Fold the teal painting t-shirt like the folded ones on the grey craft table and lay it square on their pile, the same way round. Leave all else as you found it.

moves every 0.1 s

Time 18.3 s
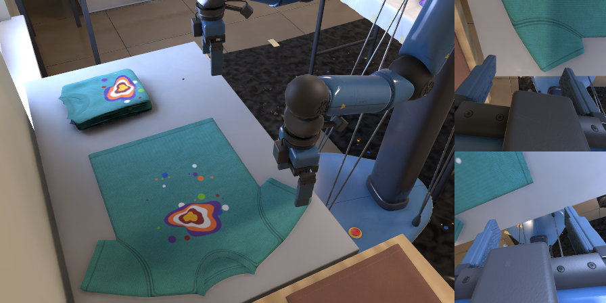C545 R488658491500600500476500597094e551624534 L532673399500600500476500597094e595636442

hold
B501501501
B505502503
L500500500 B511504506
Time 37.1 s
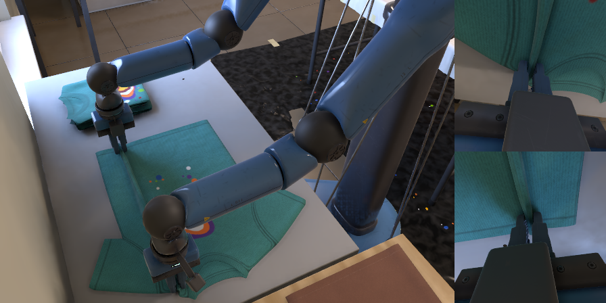C545 R425707460499600500409499458010e496638496 L471707360500600500591500542006e541637397

hold
R500503500500500499497
hold
R500503500500500500503
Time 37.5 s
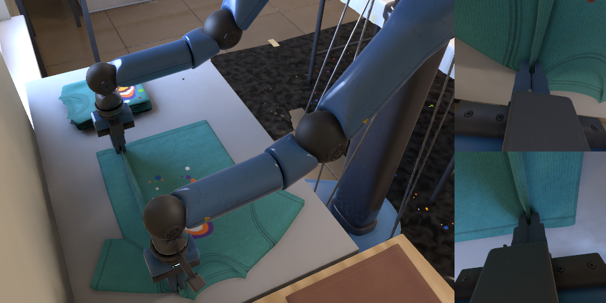C545 R425707460500600500409500458005e495637496 L471707360500600500591500542006e541637397

R500504500 L501504500
R499501499 L499501499
L499501499500500500497
R499501500
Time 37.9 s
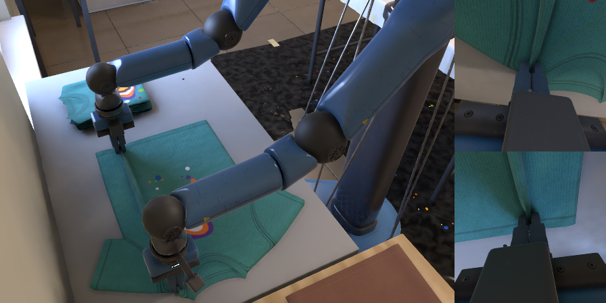C545 R425707460500600500409500458006e495638496 L471707360500600500591500542006e541637397

hold
L500501500500500500509
R500501500500500500497
L500501500500500500495
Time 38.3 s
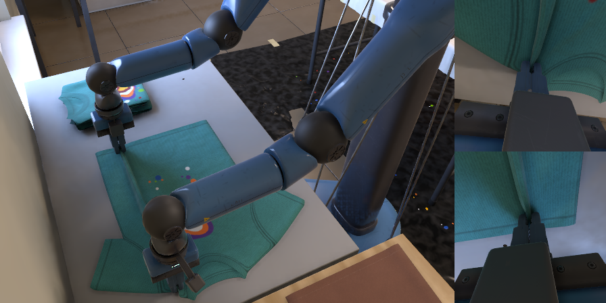C545 R425707460500600500409500457005e495638496 L471707360500600500591501542004e541637397

hold
hold
hold
hold
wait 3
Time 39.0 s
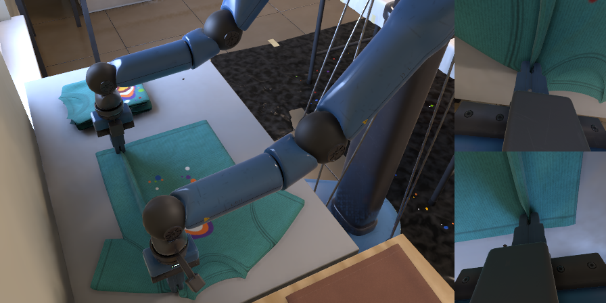C545 R425707460500600500409500457003e495638496 L471707360499600500591501542004e541637397

R501496501 L501497501
R501491501499500501500 L502491501499500501500
R502485501499500503500 L502484501499500503500
R502480502499500503500 L503480502499500503500
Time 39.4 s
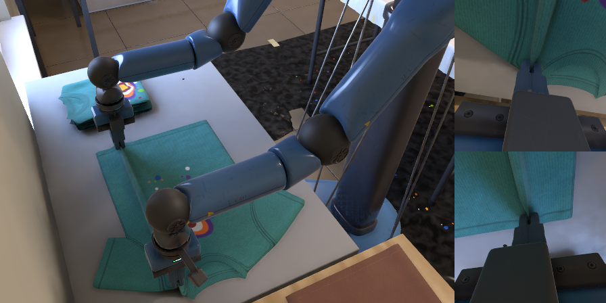C545 R425703460498600499410497458003e498640497 L471703360497600499591503542004e543640399

R502478502498500503500 L502478502498500503500
R501478502498500503500 L501478502498500503500
R500477501499500503500 L500477502499500503500
R499476501499500504500 L500476502499501503500
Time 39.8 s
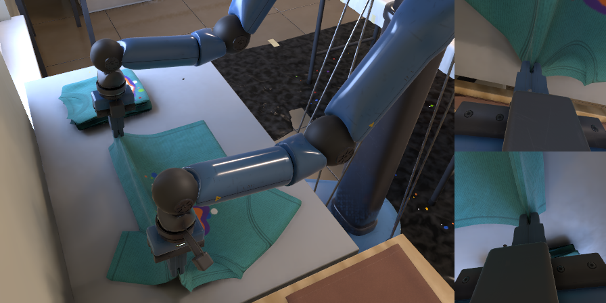C545 R426692461492600496410491458003e501642499 L472692361492600496590509542004e547642401

R499475501498500504500 L500475501498501504500
R500475502498500504500 L500475502498500504500
R500474503498501505500 L499474503498500505500
R498472502497501507500 L498472502497500507500
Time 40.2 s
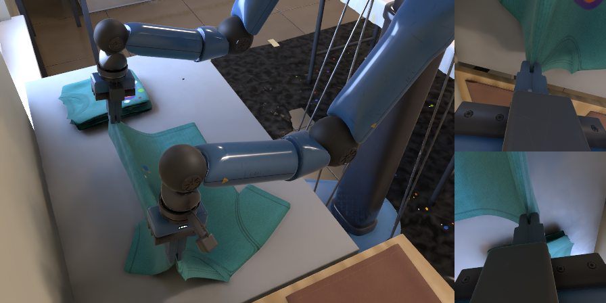C545 R425680462484599493410483459003e503644500 L471680362485599493589517541004e548644402

R496470502496500509500 L497471502496500509500
R495469503495500510500 L495469503495500510500
R495469503495500510500 L495468503495500510500
R494467503496500510500 L494467503495500510500
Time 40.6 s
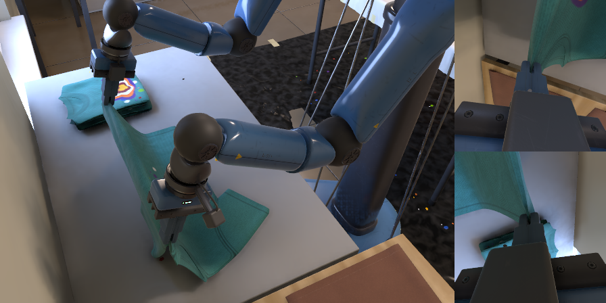C545 R423666463470594486414467460003e505646502 L469666363470594486586533540004e551646404

R493467503496500509500 L493467503496500510500
R492467503495500509500 L492467503496500509500
R492467503495500510500 L492467502495500509500
R492468503496500510500 L492468502495500510500
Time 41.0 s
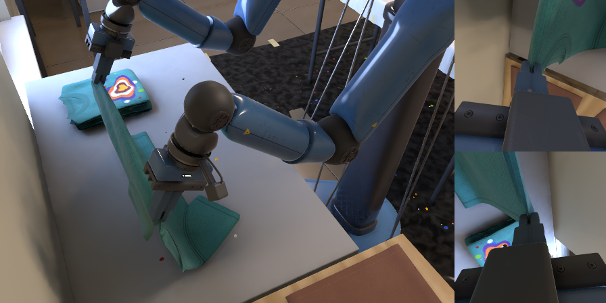C545 R420653464458589480419454463003e505646503 L466653364459589480581546537004e550646405

R492469502496500510500 L492469502496500510500
R492470501495500510500 L492470502496500510500
R492471501496500509500 L492471502496500509500
R492473501497500508500 L492473501496500508500
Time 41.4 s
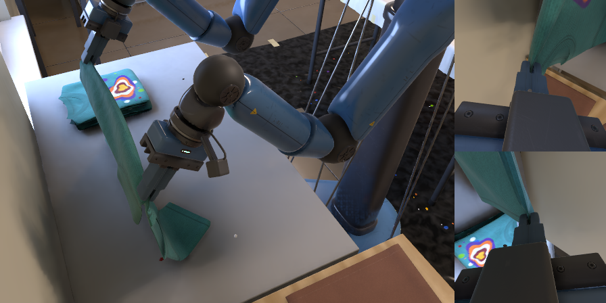C545 R416638465445580475428439466003e503645503 L462638366445580475572561534004e549645405

R491473501496500507500 L491474500496500507500
R490474501496500507500 L490474500496500507500
R490475500497500508500 L490474500496500508500
R490475499497500508500 L490474500497500508500
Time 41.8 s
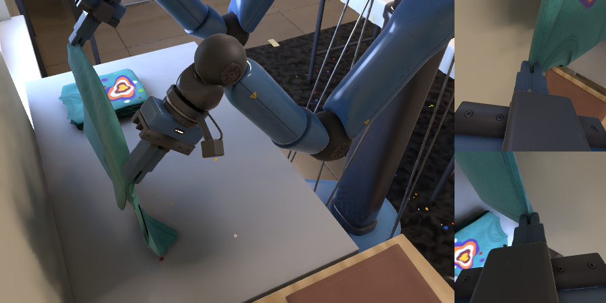C545 R412627465436571471435430470003e500643503 L458627366437571470565570530004e546643405

R489475499496500507500 L490475499497500508500
R489475499496500507500 L489476499496500508500
R488476499497500508500 L488477498496500507500
R488478499497500508500 L488478498497500507500
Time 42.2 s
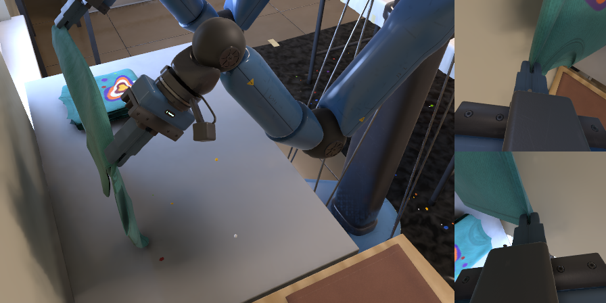C545 R406616464429562467444422473003e497641503 L453617365429563467557578526004e543641404

R490482499497500506500 L490482499497500506500
R493487499498500504500 L493486499498500505500
R497493499499500503500 L497492499499500503500
hold
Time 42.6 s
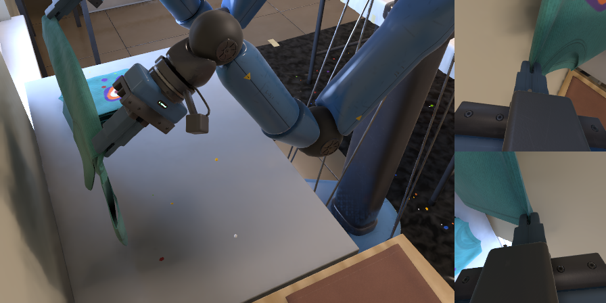C545 R404612464426558466448418475003e495639502 L450612364426558466552582524004e541639404

hold
hold
hold
hold
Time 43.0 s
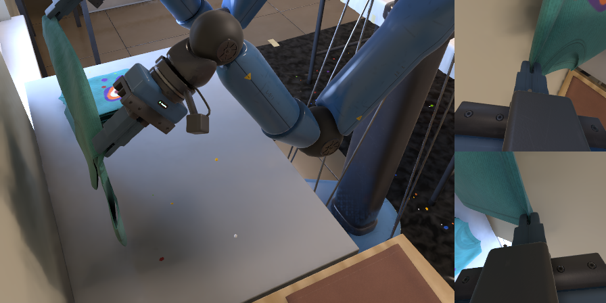C545 R404612464426557466448418475003e495639502 L450612364426558466552582524004e541640404

hold
hold
hold
hold
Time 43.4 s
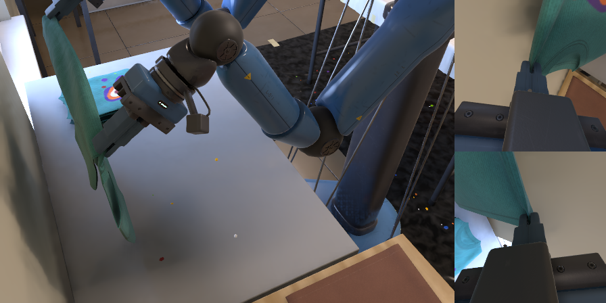C545 R404612464426558466448418475003e495640502 L450612364426558466552582524004e541640404

hold
hold
hold
hold
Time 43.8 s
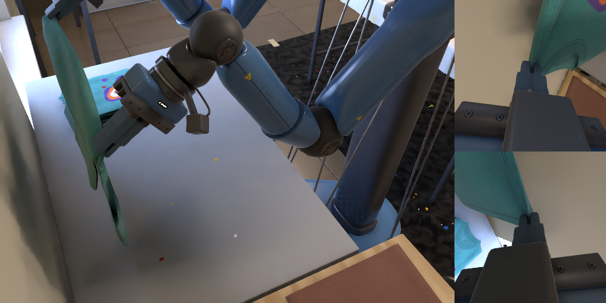C545 R404612464426558466448418475003e495640502 L450612364426558466552582524004e541640404

hold
hold
hold
hold
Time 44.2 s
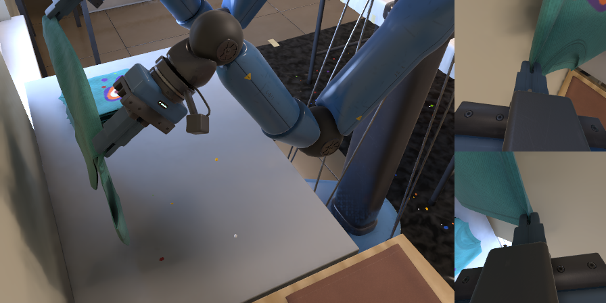C545 R404612464426558466448418475003e495640502 L450612364426558466552582524004e541640404

hold
hold
hold
R504502502 L504502502
